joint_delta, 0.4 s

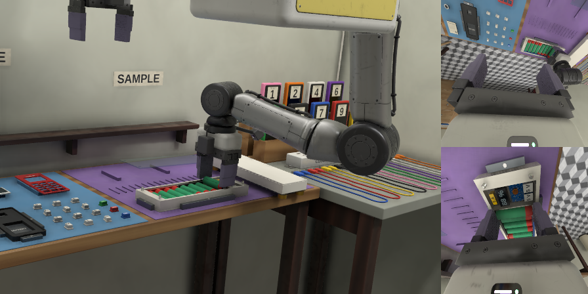R joints -11 7 -12 115 5 -103 110, 315 -196 41, 0 0 -100, -100 8 0, 64. L joints 75 26 -79 116 80 -100 88, 420 51 333, 0 0 -100, 0 -100 0, 94. Torso joints 487. Base. Camera -563 778 405, 65 -73 -22, -73 -68 9

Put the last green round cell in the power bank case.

R499499500492499509499515 B500500500
